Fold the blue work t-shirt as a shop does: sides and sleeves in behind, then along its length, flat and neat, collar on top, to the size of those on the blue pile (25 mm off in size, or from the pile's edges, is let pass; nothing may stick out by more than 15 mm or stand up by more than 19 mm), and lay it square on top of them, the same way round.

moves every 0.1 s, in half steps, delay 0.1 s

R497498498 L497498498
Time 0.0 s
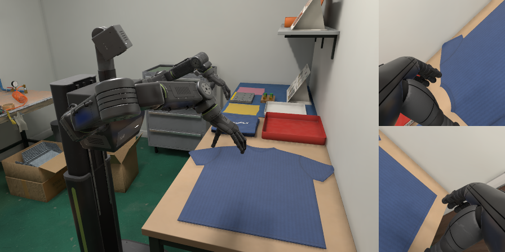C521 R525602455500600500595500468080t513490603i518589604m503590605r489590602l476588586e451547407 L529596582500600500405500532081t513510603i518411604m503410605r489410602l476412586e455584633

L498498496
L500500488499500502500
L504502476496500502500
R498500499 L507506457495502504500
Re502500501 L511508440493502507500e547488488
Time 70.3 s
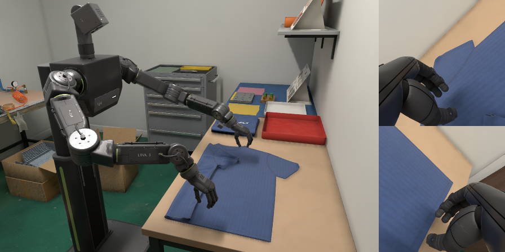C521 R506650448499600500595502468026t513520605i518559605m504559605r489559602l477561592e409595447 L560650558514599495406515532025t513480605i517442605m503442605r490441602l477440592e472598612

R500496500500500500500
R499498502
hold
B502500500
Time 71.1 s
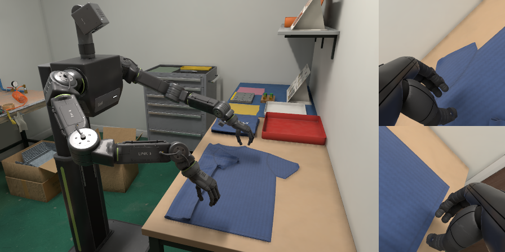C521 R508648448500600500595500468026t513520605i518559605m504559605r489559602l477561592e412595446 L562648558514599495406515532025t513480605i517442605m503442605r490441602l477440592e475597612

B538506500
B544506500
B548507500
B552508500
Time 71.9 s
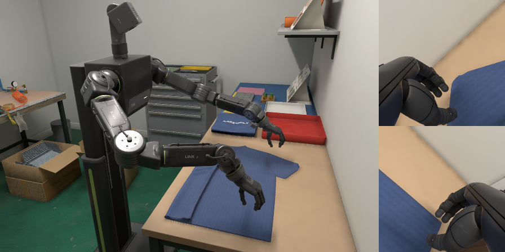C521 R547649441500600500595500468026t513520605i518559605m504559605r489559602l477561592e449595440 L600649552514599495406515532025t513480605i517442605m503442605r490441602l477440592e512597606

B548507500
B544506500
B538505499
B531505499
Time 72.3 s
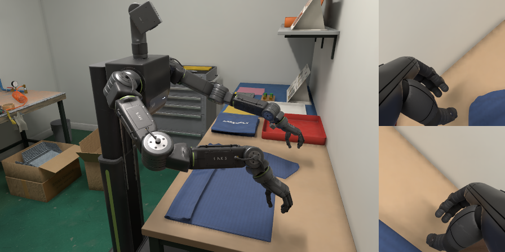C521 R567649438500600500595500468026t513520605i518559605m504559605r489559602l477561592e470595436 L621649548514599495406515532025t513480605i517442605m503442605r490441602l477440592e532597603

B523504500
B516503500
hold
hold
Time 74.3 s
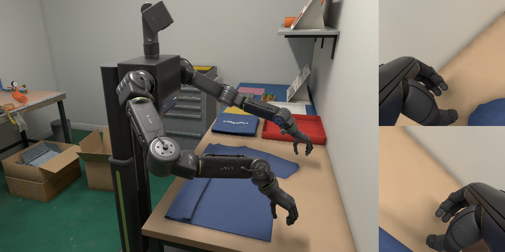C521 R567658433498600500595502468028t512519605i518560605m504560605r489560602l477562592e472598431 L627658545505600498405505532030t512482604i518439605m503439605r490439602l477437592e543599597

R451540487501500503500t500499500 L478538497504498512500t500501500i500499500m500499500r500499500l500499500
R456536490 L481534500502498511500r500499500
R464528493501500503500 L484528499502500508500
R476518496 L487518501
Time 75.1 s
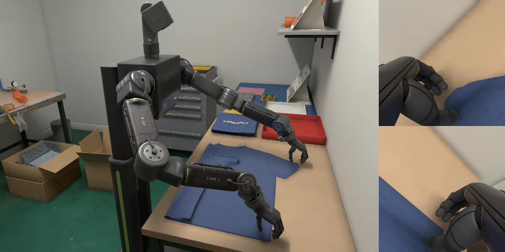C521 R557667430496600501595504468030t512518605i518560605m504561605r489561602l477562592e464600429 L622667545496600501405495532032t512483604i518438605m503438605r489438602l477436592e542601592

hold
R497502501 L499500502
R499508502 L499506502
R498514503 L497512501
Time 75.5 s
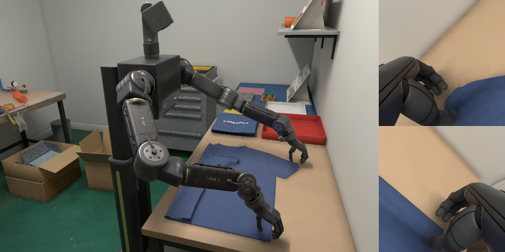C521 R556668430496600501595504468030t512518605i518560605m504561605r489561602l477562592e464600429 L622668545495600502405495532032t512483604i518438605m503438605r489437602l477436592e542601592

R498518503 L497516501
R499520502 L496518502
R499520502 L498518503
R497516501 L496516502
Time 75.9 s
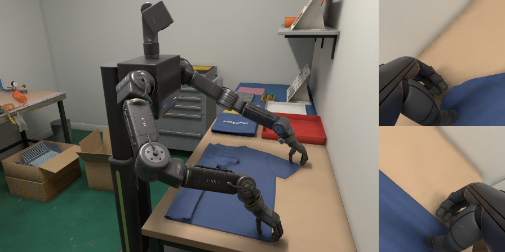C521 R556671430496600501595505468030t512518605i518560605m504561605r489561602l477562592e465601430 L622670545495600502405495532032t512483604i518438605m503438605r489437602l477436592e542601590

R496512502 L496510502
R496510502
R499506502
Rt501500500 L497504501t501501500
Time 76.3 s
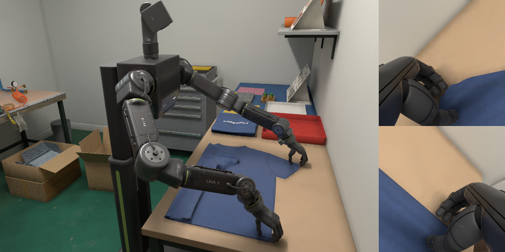C521 R556671430497600501595504468030t512518604i518560605m504561605r489561602l477562592e465602431 L622671545496600501405496532032t512483604i517438605m503438605r489437602l477436592e541601588

hold
Rm499501500
R496504502i500501501
Rt500502499m500500501r500496500l500497500 L496502502t500498500i500501500m500501500r500505500l500504500
Rt501508499i500498500m500498500r500495500l500495500 L493502503t500492499i500504500m500502500r500506500l500505500
R493504503t501513497i500494499m501496499r500495500 Lt501486497i500507499m500503499
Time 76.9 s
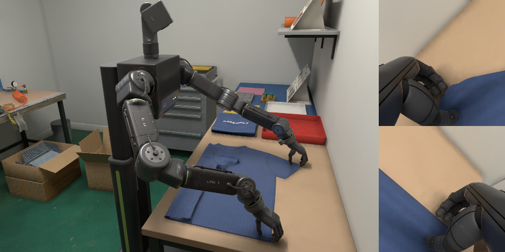C521 R556671430496600501595504468029t513518604i518560605m503561605r489560602l477562592e465602431 L622671545496600501405496532032t513483604i517438605m503438605r489438602l477437592e541602588

Rt502519495i500490497m500494498l500497500 L492502504t502480495i500511498m500506499r500503500l500503500
R491502503t501517495i499489498m500494499r500497500l500497500 L489502505t501485496r500503500l500503500
R492500504m500495499l500497500 Lt501488496i500508498m500506499r500504500l500504500
R492500504t500507498i500495499m500496500r500496500l500496500 L489500505t500493498i500506499m500505499r500504500l501505500
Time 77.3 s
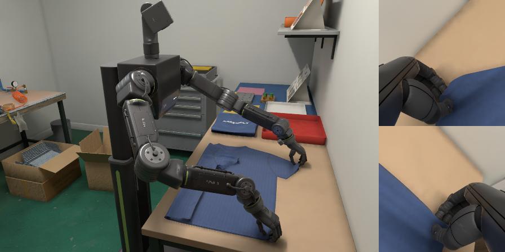C521 R556672430496600501595504468005t514536600i518551603m503555604r489555602l476557592e464602431 L622672545496600502405495532007t514465601i517448604m503444604r489444602l476442592e541602590

R492502504i500494498m500496499r500496500l500496500 L491500503r500504500
R493502503t501507497m500496499r500496500l500496500 L492502504t500495499i500506499m500504500r500503500l500504500
R493502503i500493498m500496499 L492502504r500503500
R493504503t501507497 L492502504t500493498i500507498m500503500r500503500l500503500
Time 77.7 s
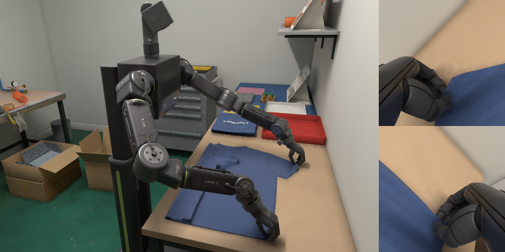C521 R555672430496600501595504468001t514537600i517551604m503552604r489550602l476552592e464602430 L621672545495600502405495532000t514462600i517450604m503449603r489449602l477447592e541603591

R493504503t501508497r500499500 L491504503i500508498m500503499r500503500l500503500
R491504503i500492498m500496499r500498500l501499500 L491504503t501492497
L491504503t501492496i499510497m500503499r500502500l500502500
R492502504l500499500 L491504503t500491496r500502500
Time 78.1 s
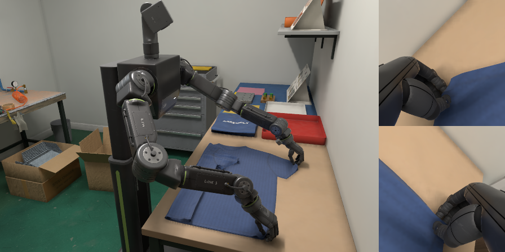C521 R554672430496600501595504468001t514538601i518551604m503551604r489549602l476550592e463602430 L620672546496600501405496532000t514461601i518449604m503452603r489452602l477451592e540603592

R493504503t501509497i499491498m501496499l500499500 L491504503l500501500
R493504503l500499500 L492504504m501502500l500501500
Rt501510496i499491497m501495499r500499500l500499500
R494504501t501511495i499490496m500494498r500498500l500498500 L495502504i500511497r500501500
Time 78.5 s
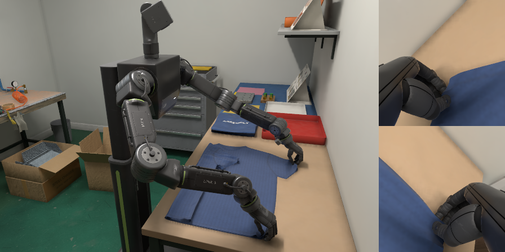C521 R554671431496600501595504468000t514538601i518551605m504550605r489548602l477549592e462601430 L619672546496600501405496532000t514461601i517449605m503452603r489454602l477452592e540604594

L495504504t501490496
Ri500490497 Lm500503499l500501500
Lt501489495i500511496r500501500
Lm500504499l500502500
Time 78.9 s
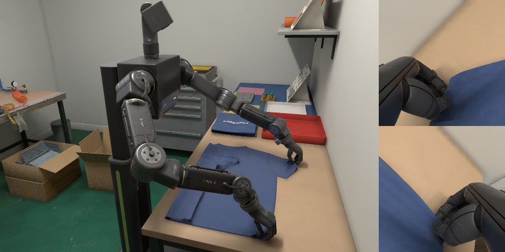C521 R553671431496600501595504468000t514538601i518551605m503550605r489546602l477547592e462601430 L619671546496600501405496532000t514462602i518450605m504453604r489455602l476453592e540604594

Rl500499500 Li499512496r500501500
Ri499489496r500499500
Lt500488495
Lr500501500
Lm500503499
Li499512496
hold
Lt501487494l500501500
Li500513496r500501500
hold
Li500513495m500504498
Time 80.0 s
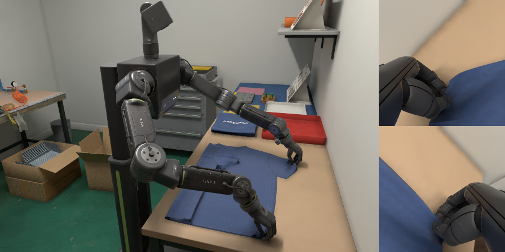C521 R553671431496600501595504468000t514537601i518550605m503550605r489545602l477546592e462601430 L619671546496600501405496532000t514462602i517450606m503454604r489457602l476456592e540604594

R498502503 L496500502
R498498503501498503500 L494490501
R496492502 L494478501
R496486502500500500500 L494464501498500499500
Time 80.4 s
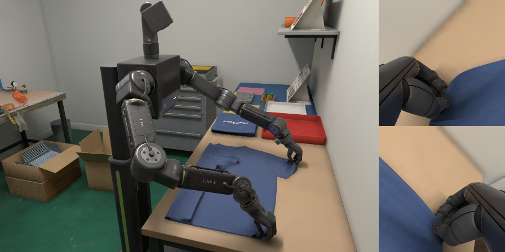C521 R553671431496600501595504468000t514537602i518550605m503550605r489545602l477546592e462601430 L618671546495600502405495532000t515462602i518451606m503456604r489458602l476456592e540604595

R496480502499500497500 L491454503498500496500
R493478503499500494500 L487450506499500494500
R491476503497500493500 L481444507499500494500
R489476505497500493500 L478440507497500493500
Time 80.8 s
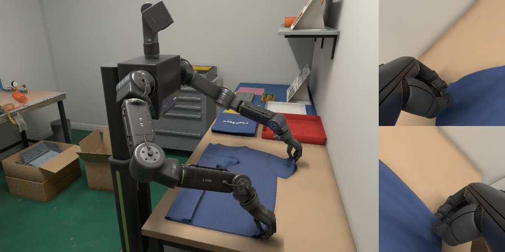C521 R553669431496600501595504469000t514537602i518550605m503550605r489545602l477546592e461600429 L618665546497600501405497531000t515462602i518451606m503456604r489458602l476456592e540603600

R487474506496500492500 L473438511497500493500
R484472506497500491500 L467436514497500491500
R483472508497500491500 L458436516497500491500
R478472507498500489500 L450434518497500491500
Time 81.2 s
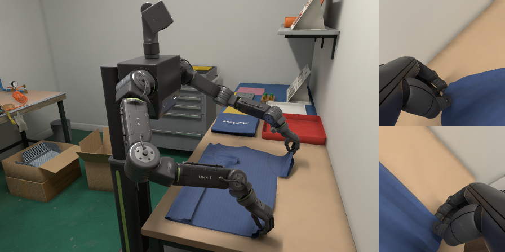C521 R551665431501600499595499469000t514537602i518550605m503550605r489545602l477546592e457599427 L614655548501600500405501531000t515462602i518451606m503456604r489458602l476456592e538603609

R475472510498500489500 L442436519497500491500
R472472510496500488500 L435436522495500489500e479486568
R469474511496500488500 L426440525495500489500t500486494
R466474511496500488500 L419444528496500488500
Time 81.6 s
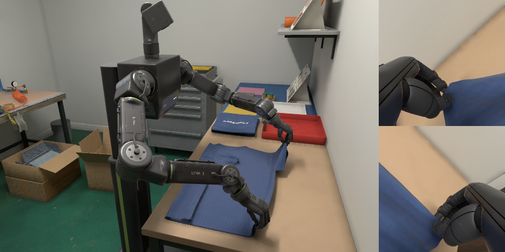C521 R548661433507600498595493469000t514537601i518550605m503550605r489545602l477546592e451597425 L606645550507600498405508531000t515462602i518451606m503456604r489458602l476456592e535602620

R462476514496500488500 L411452530496500488500
R461480515496500488500 L408456531496500488500l501501500
R460484514496500488500 L403464532496502488500r500501500
R457488515497500486500 L399472534496502488500
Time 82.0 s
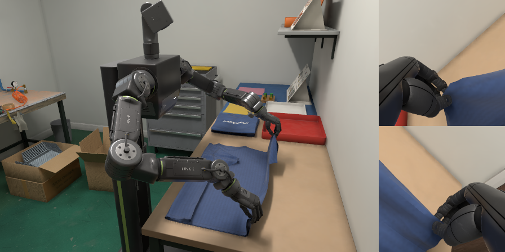C521 R543657434514599495594485469000t514538601i518550605m503550605r489545602l477546592e445595423 L592636555515599495406516531000t515462602i518450606m503456604r489458602l476456592e529600632

R457490515495500485500 L396482534496500488500
R454492515495500485500 L395492536496500488500
R456496516494498487500 L396502534496500488500e449476560
R456500516496498488500 L398512536496500488500
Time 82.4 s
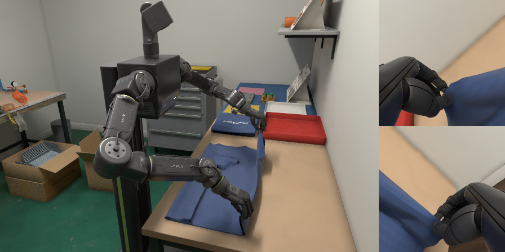C521 R536655437522597493592477469000t514538601i518550605m503550605r489545602l477546592e437593423 L576632560523597493408524531000t515461602i518450606m503456604r489459602l477457592e521597643

R458506516496500488500 L401520533495500489500
R460510514496500488500 L405528531495500489500
R463512512494500487500 L412534528495500489500
R466514511494500487500 L418542527496500488500
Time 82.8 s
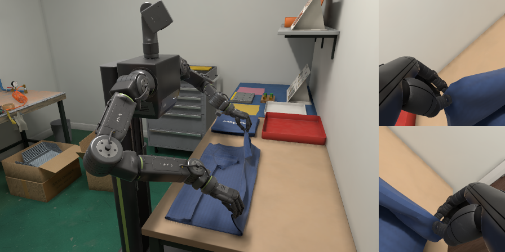C521 R529655439529595490591470470000t514538601i518550605m503550605r489545602l477546592e431592423 L560635565529595491410531530000t515461602i518450606m503456604r489459602l477457592e512593651

R469516511496500488500e480504506 L426546525496500488500
R472518510498500489500e481506507 L432552523496502488500
R476520508498500489500e483508508 L442554519495502489500
R478522507498500489500e483514511 L449558516497500491500
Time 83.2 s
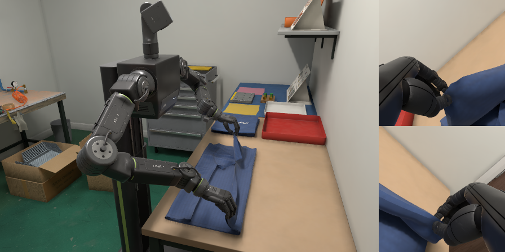C521 R525658440535593488588463471000t514538601i518550605m503550605r489545602l477546592e427592424 L548642569536593488412538529000t515461602i518450606m503456604r489459602l477457592e505593656

R481524507497500491500 L457558515498500492500
R484522506497500491500 L463558512498500492500
R487520506497500491500 L470556509498500492500
R488520504 L476554508497500493500
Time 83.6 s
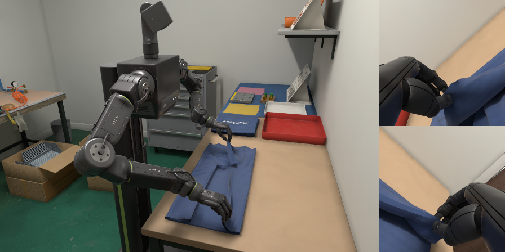C521 R522662441540590487586457472000t514538601i518550605m503550605r489545602l477546592e425595426 L541651572541590487414543529000t515461602i518450606m503456604r489459602l477457592e499596656

R491520503497500493500 L482550505e487522491
R493518503 L488546504498500496500e492520490
R494516501498500496500 L493542503
R497514501 L495536504499500497500
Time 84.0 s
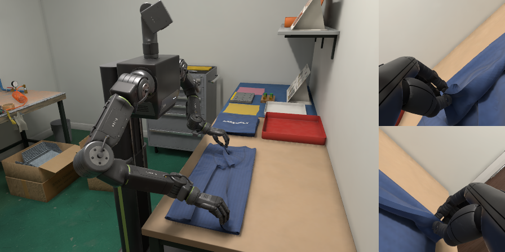C521 R520665442544589485584454472000t514538601i518550605m503550605r489545602l477546592e423597428 L538660573544589485416546528000t515461602i518450606m503456604r489459602l477457592e496600655

R499510502 L496526502
hold
hold
hold
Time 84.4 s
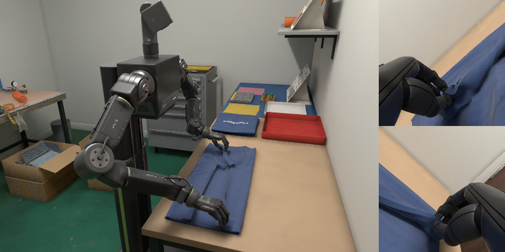C521 R520667442545588485584453473000t514538601i518550605m503550605r489545602l477546592e423599429 L537665573545588485416547528000t515461602i518450606m503456604r489459602l477457592e495603654

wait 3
L500500500
L502500501
hold
L500500500
hold
hold
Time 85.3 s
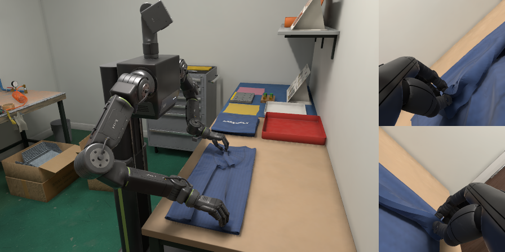C521 R520667442545588485584453473000t514538601i518550605m503550605r489545602l477546592e423599429 L538665573545588485416547528000t515461602i518450606m503456604r489459602l477457592e495603653

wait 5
R494500501t500510496i499490497 Lt500488494m501502499r500499500
R493500503502500501500t500503499i499494498m500497499r500503500l500503500 Lt499496498i499508497m500499500r500496500l499496500
R493500503502500504500t499494502i500498499m500501500r500506500l500506500 L496498502501500503500t498506501i499502499m500496501r500493500l501496499
R494498501501500506500t499489503i500502500m500503500r500508500l500507500 L493498503501500506500t498510502i499500499m500495501r500493500l500492500
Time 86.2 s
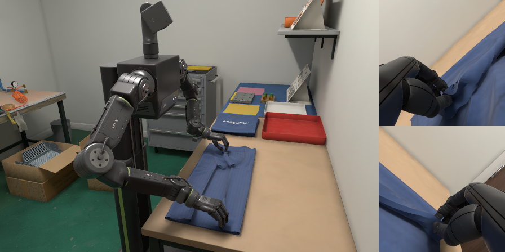C521 R520667442544588485584453472000t514537602i517550605m503550605r489546602l477548592e423599429 L538665573545588485416547528000t515462602i518450606m503455604r490457602l477455592e495603653

R494498501503500507500t499487502i500504500m500504500r500507500l500507500 L493500503503500507500t498513502i499497499m500492501r500493500l499492500
R494500501503500507500t499491502r500504500l500504500 L493500503503500507500t499509502i500497500m500496501l499494500
R493500503503500507500t500494500i500504500m500504500r500504500l500504500 L493500503503500507500t500507501i500495501m500495501r500494500l500494500
R492500504502500508500t500498500 L493500503503500509500t500503500
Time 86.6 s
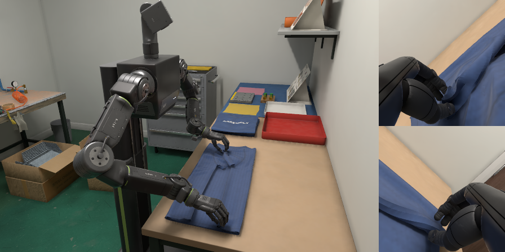C521 R519667442541590487586457472017t513524605i517553605m503553605r489554602l477555592e423598428 L537665573541590486415544528013t512474605i517448605m503448605r490449602l476447592e495602654

R491500503503500509500t500497500i500504500m500504500r500504500l500504500 L492500504503500509500t500503500i500496500m500496500r500495500l500495500
R492500502502500511500 L493500503502500511500t500501500i500499500m500499500r500498500l500499500
R492500502504500512500t500496500i500504500m500503500r500504500l500504500 L492500502502500511500t500504500i500496500m500496500r500496500l500496500
R493498503504500512500 L492500502504500512500t500502500i500498500m500498500r500498500l500498500
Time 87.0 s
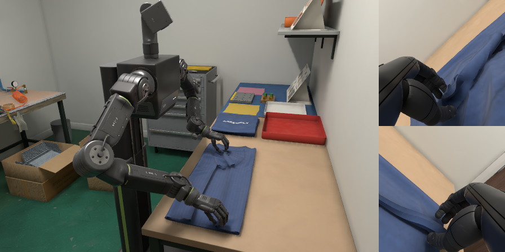C521 R518667443536592488588462471024t513521605i517558605m503558605r489558602l477559592e423596427 L535665574536592488412538529020t512477605i518444606m503445605r489444602l477442592e496601654

R493498503506500513500t500497500i500503500m500503500r500503500l500504500 L492498502506500513500t500505500i500495500m500495500r500495500l500495500
R493498503505500515500t500498500 L492496504505500515500t500501500i500499500m500499500r500499500l500499500
R494498501505500515500t500497500i500503500m500503500r500503500l500503500 L492496504505500515500t500504500i500496500m500495500r500496500l500495500
R493500503505500515500 L493498503505500515500t500503500r500497500
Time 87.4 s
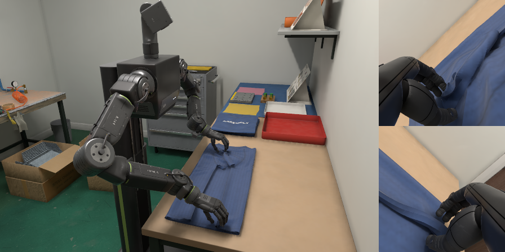C521 R517667443529595490590470470030t512518605i517561605m503561605r489561602l476563592e425594425 L534665574529595490410531530027t512481605i518441606m503441605r489440602l477439592e497600655

R496498502504500512500 L494498501504500512500m500497500l500497500
R496498502
hold
hold
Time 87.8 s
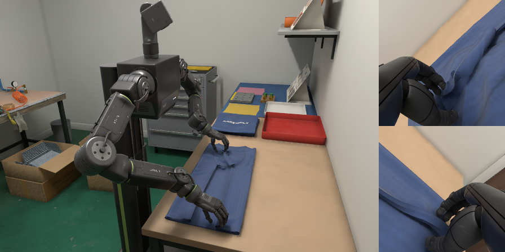C521 R516667443523597492592476470033t512516604i518563605m503562605r489563602l476565592e426592424 L533665574523597492408524530033t512483605i518438606m503437605r489437602l477435592e498599655

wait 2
R502498501502500504500 L503492499501498503500
R504496501503500509500 L505488496501496506500
R507496500503500514500 L509484494502494508500
R507494500505500515500 L512484489503492509500
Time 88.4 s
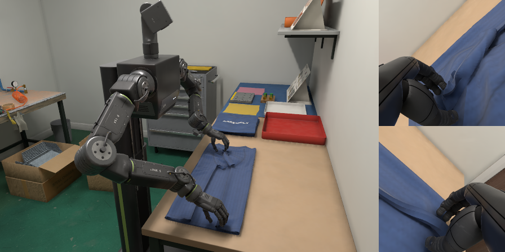C521 R516667443521598493593478469034t512516604i518563605m503562605r489563602l476565592e427592424 L534664574522597493407523530033t512483605i518438606m503437605r489437602l477435592e499599655

R507494500506500516500 L516486487505490511500
R504494501505500518500 L517488485504490512500
R504496501507500519500 L521490478503488514500
R504496501507500519500 L523494469503488517500
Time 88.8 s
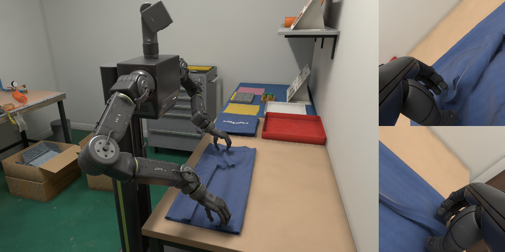C521 R517667443512599496594488469034t512516604i518563605m503562605r489563602l476565592e429591423 L536662572516599496405517525033t512483605i518438606m503437605r489437602l477435592e501601653

R504498501506500520500 L530496458503486517500
R506498502506500520500 L532494447503486517500
R504500501507500519500 L527494444502488516500e468590429
R503500502506500516500 L522490441500492512500e377636393
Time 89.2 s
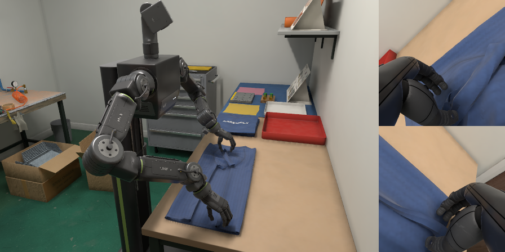C521 R518667444500600499595499469034t512516604i518563605m503562605r489563602l476565592e433591422 L540662566507600499402507518033t512483605i518438606m503437605r489437602l477435592e504608646

R499500502505500515500 L515496462501490510500e290656345
R499498502504500512500 L511504483503488509500e278632313
R499500502504500512500 L505516503507486512500e315584311
R503500502504500512500 L502522501507488512500e381544345
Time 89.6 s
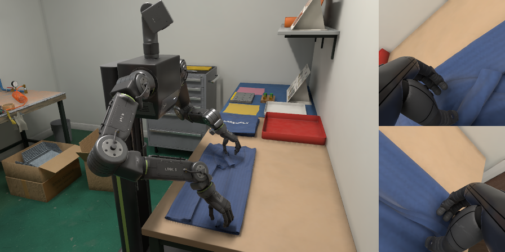C521 R518667444492600502595509469034t512516604i518563605m503562605r489563602l476565592e435591422 L544660557500600498401500514033t512483605i518438606m503437605r489437602l477435592e481630625

R505502503504500512500 L501524496505492511500e437522389
R503500502504500512500 L503524492503494509500e473510432
R501500503 L500522493
R499498502501500506500
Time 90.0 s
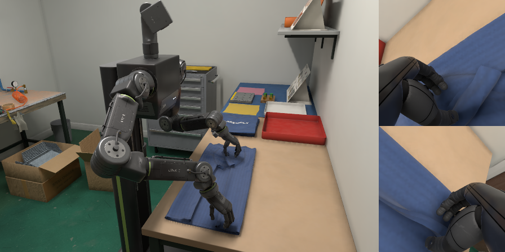C521 R518667444485599505594516469034t512516604i518563605m503562605r489563602l476565592e438592422 L544664556493600501401493508033t512483605i518438606m503437605r489437602l477435592e466636604

L498506499
hold
hold
R501500503
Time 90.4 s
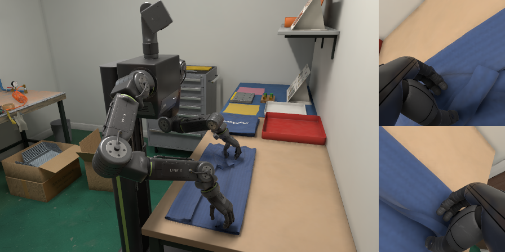C521 R518667444482598506593519469034t512516604i518563605m503562605r489563602l476565592e439592422 L544666556492600501401492508033t512483605i518438606m503437605r489437602l477435592e466636602

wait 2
R496498502 L496500502
R493498503 L492500504499502502500
R489498505 L488500504499504502500
R486498507 L481500504
